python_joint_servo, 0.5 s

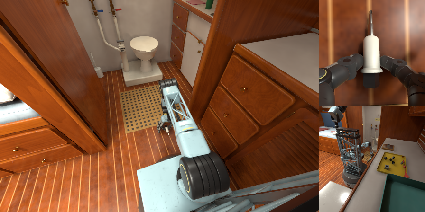R joints 7 89 -6 70 8 47 -101, 633 -115 28, -43 6 -90, 9 100 3, 24, tips 0 -26 176, 30 95 176, 0 22 178, -30 95 176. Torso joints 85. Base. Camera 12 179 1232, 60 -20 -77, -32 -95 0
arm.servo_j([0.121, 1.556, -0.105, 1.223, 0.144, 0.822, -1.760])
arm.gripper.move(0.024)
arm.move_thumb(0.000, -0.026, 0.176)
arm.move_index(0.030, 0.095, 0.176)
arm.move_middle(0.000, 0.022, 0.178)
arm.move_ring(-0.030, 0.095, 0.176)
torso.move(0.085)
base.move(0.000, 0.000, 0.000)

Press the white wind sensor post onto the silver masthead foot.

arm.servo_j([0.143, 1.460, -0.064, 1.483, 0.148, 0.416, -1.806])
arm.gripper.move(0.038)
arm.move_thumb(0.000, -0.033, 0.176)
arm.move_index(0.030, 0.106, 0.170)
arm.move_middle(0.000, 0.031, 0.177)
arm.move_ring(-0.030, 0.107, 0.170)
